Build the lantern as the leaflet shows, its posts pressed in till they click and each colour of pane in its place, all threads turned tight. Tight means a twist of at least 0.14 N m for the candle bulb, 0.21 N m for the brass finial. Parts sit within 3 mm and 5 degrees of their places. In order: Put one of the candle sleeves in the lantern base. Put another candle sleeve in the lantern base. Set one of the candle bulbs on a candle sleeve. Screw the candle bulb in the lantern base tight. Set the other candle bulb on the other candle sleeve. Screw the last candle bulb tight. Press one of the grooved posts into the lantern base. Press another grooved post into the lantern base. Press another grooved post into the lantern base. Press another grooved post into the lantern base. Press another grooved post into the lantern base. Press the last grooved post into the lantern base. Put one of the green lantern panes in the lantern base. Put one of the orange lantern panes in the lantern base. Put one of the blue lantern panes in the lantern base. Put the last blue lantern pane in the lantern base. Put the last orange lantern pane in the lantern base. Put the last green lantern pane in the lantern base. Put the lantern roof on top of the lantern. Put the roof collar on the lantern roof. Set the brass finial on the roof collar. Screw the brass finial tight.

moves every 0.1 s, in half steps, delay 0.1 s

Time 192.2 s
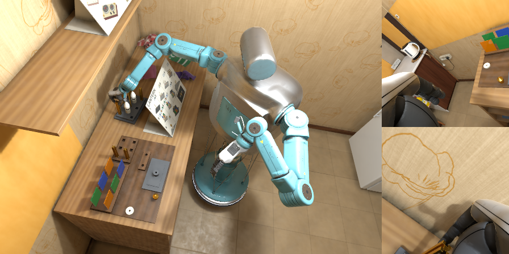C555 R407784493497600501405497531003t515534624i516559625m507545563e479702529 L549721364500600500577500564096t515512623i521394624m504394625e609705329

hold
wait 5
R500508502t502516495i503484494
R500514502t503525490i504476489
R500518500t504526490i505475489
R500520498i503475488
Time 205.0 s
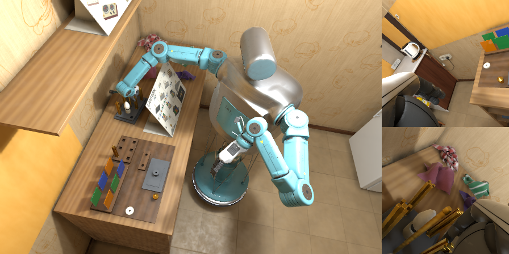C555 R431787506501600501530498595001t514537624i516560625m506545563e475706518 L549721364500600500577500564096t515512623i521394624m504394625e609705329

Rt503522491i504477491m500500499
Rt504524489i505475489
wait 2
Rt501513496i502487496
Rt500500501i500500501
Rt500499500i500501500
R502492500t500499499i500501499
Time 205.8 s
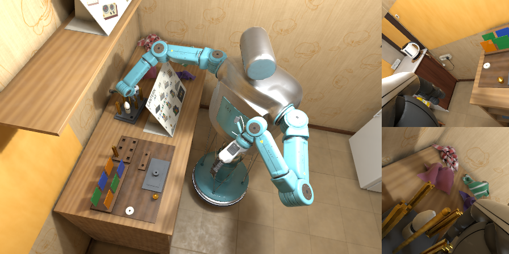C555 R431786506502600501530498595003t514536624i515561626m506545562e475706518 L549721364500600500577500564096t515512623i521394624m504394625e609705329

R502478500t500499499i500501499
R500460498500498500500t500498500i500502500
R498442492500490500500t501490500i500508500m500498503
R496436482500478500500m500499507
R494444472500468500500t501493500i500504500
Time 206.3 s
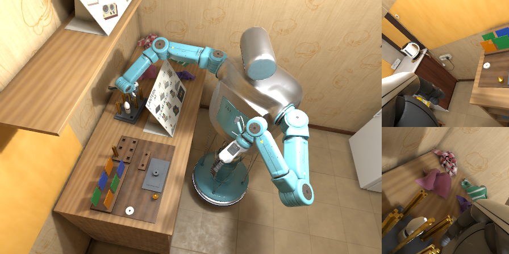C555 R432777505501600501526499597012t515529624i515568625m506544564e475703521 L549721364500600500577500564096t515512623i521394624m504394625e609705329

R492458460500462500500m500500506
R490468450500460500500m500500506e494482486
R488476438500460500500m500499504e492484476
R488484426498460500500m500500502e488486464
R486490416498460500500m500500501
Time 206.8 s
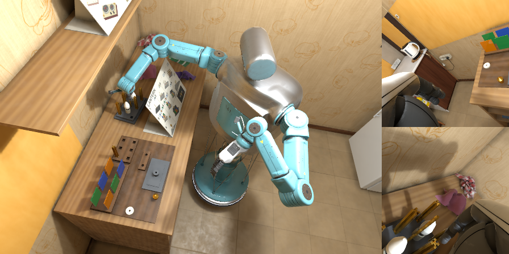C555 R429767492501600501492499600018t515524624i515570626m506543573e475698520 L549721364500600500577500564096t515512623i521394624m504394625e609705329

R482494408500460500500
R482496404500460500500
R482498402498460500500
R482498402498460500500
R482500402498460500500
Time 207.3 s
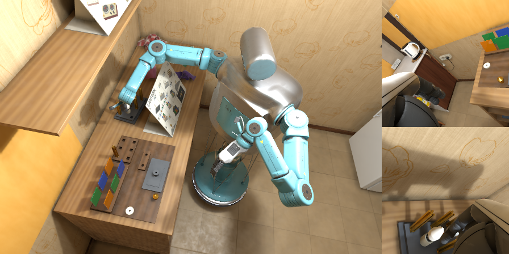C555 R425766470501600501460500592018t515524624i515570626m506543574e472696505 L549721364500600500577500564096t515512623i521394624m504394625e609705329

R482500400498460502500e498496434
R482498402498460502500
R482496402498460502500
R482500404498460500500
R482502408500460502500
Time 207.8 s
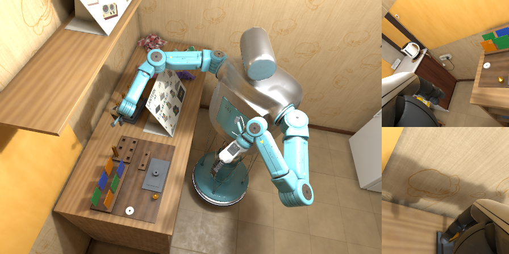C555 R420765442501600500428500569018t515524624i515570626m506543574e471697488 L549721364500600500577500564096t515512623i521394624m504394625e609705329

R484506416498460502500
R486514426498460502500
R488522440498460502500
R490530448498460502500
R492542460500462500500e508518486
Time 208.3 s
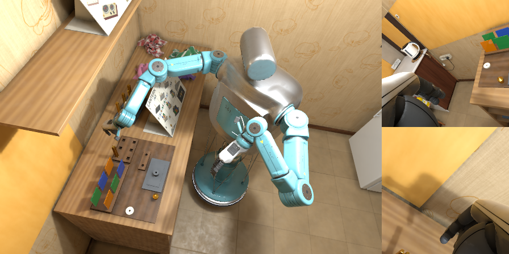C555 R416769423500600500408500539018t515524624i515570626m506543574e474700475 L549721364500600500577500564096t515512623i521394624m504394625e609705329

R494554468500464500500e506524486
R496562484498478500500e506530490
R496564494498490500500
R496556500
R498544500
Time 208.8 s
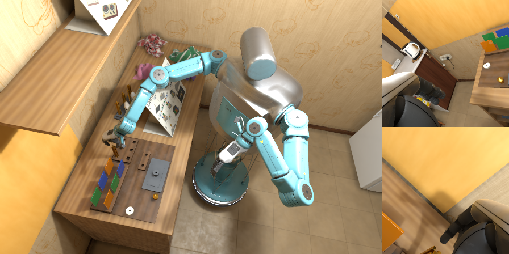C555 R415783417501600500402501519018t515524624i515570626m506543574e476708471 L549721364500600500577500564096t515512623i521394624m504394625e609705329

R500524500
hold
hold
hold
Rt500504500i500495500
hold
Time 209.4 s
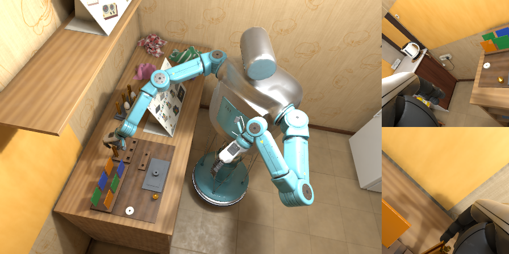C555 R415788417500600500402500519018t515524624i515570626m506543574e477712469 L549721364500600500577500564096t515512623i521394624m504394625e609705329

Ri500494500
Rt500503501i500494500
R500502500t500503501i500494500
Rt499504500i500494500
Rt500506500i501494500
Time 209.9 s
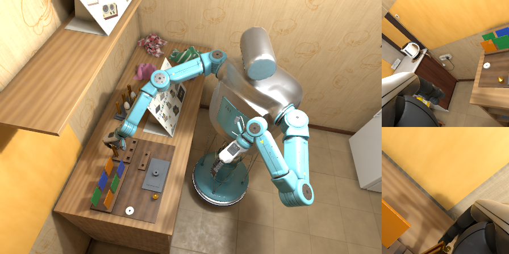C555 R414788417500600500402500519008t515529625i516561626m506543574e477712469 L549721364500600500577500564096t515512623i521394624m504394625e609705329

Rt500506500i501494500
Rt501503499i501496499
Rt501507498i501492497m500500499
Rt501511496i502489495m500500497
R500496500t501512496
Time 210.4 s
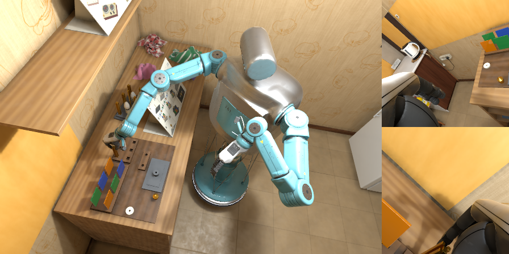C555 R415788417500600500402500519004t515531625i516557626m506543573e477712469 L549721364500600500577500564096t515512623i521394624m504394625e609705329

R500480500m500500497
R500462502500502502500m500500497
R500446506500508500500t501510497m500500497
R502436510500516500500
R504442518500526500500m500500497
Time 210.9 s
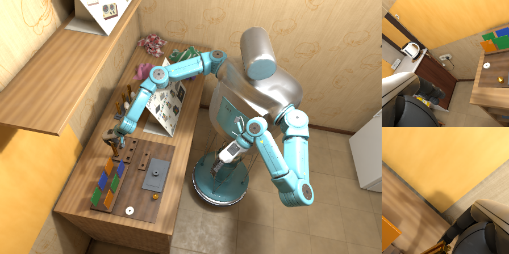C555 R415779418500600500403500522003t515532624i517558625m507544568e475708471 L549721364500600500577500564096t515512623i521394624m504394625e609705329

R504454526500534500500
R506464534500538500500e496478502
R506472544502540500500m500500497e498478510
R508478554502540500500e494482518
R510484562502540500500
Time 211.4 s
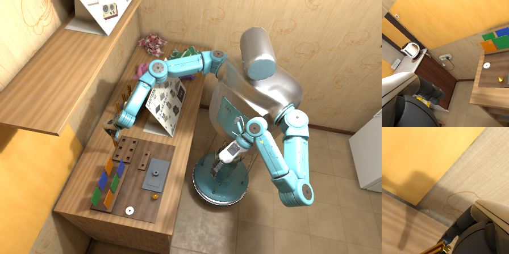C555 R416769426499600500414499552003t515532624i517558625m507544565e474701474 L549721364500600500577500564096t515512623i521394624m504394625e609705329

R512492570500540498500m500501499
R512496574500540498500
R512498578502540500500
R512496578502540500500
R512498578502540500500
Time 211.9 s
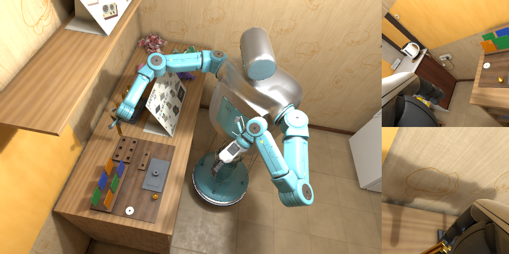C555 R419767443499600500435499576004t515532624i517558625m507545563e472699484 L549721364500600500577500564096t515512623i521394624m504394625e609705329

R512498578500540500500e496494542
R512498578500540500500
R512496578502540498500
R512500576502540498500
R512500574502540500500
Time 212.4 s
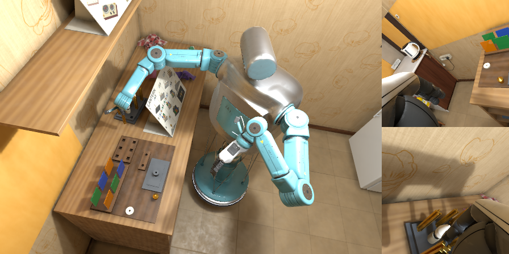C555 R422767466499600501470499595004t515532624i517558625m507545563e471698496 L549721364500600500577500564096t515512623i521394624m504394625e609705329

R512504570502540500500
R510510562500540498500
R508518554500540500500
R506524544502540500500
R504532536502538500500
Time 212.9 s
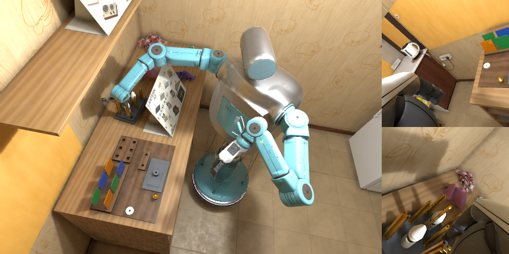C555 R425769482500600502506498600004t515532624i517558625m507545563e472700505 L549721364500600500577500564096t515512623i521394624m504394625e609705329

R504540526500536500500
R504544516500526500500e500518486
R502540510500516500500t502510497i501490497
R500524504
hold
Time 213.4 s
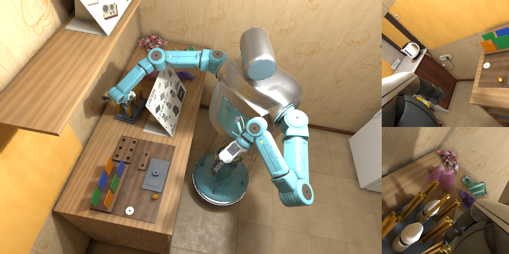C555 R426779487500600502529498596004t515532624i517558625m507545563e471706502 L549721364500600500577500564096t515512623i521394624m504394625e609705329

hold
R500500500
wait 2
R502502500
R502504502500500498500
R502508502
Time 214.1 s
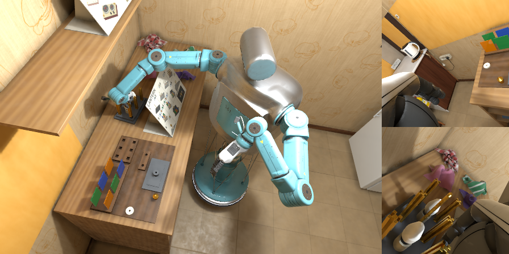C555 R426780487500600502529498596004t516533624i516558626m507545563e472706502 L549721364500600500577500564096t515512623i521394624m504394625e609705329

R500510500
R500510500
R500510500
R500510498
R500510498
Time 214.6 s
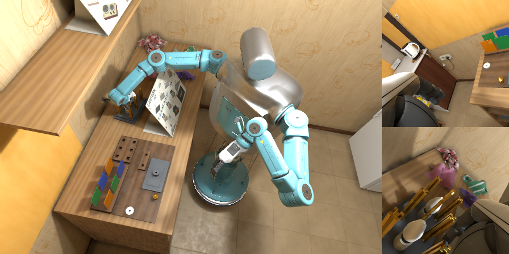C555 R426782487501600502529498596004t516533624i516558626m507545563e472708501 L549721364500600500577500564096t515512623i521394624m504394625e609705329

R500508500
R500506500
hold
hold
hold
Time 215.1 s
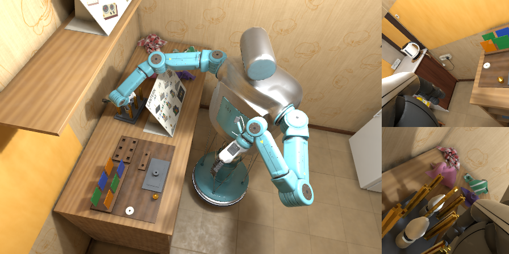C555 R426784487501600502529498596004t516533624i516558626m507545563e472709500 L549721364500600500577500564096t515512623i521394624m504394625e609705329

R500506502t502516495i503482493
R500514502t503525490i505474488
R500520500t503526489i505474487
R500520498t503527489i505474487
R500524500
R500528500t503526490
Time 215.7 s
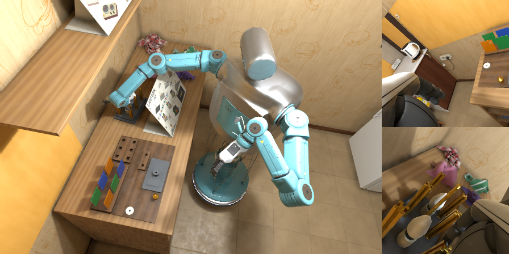C555 R426786487501600502530498595002t516533624i516557625m507545563e472710499 L549721364500600500577500564096t515512623i521394624m504394625e609705329

R500528500
hold
hold
R500516500
R500506500
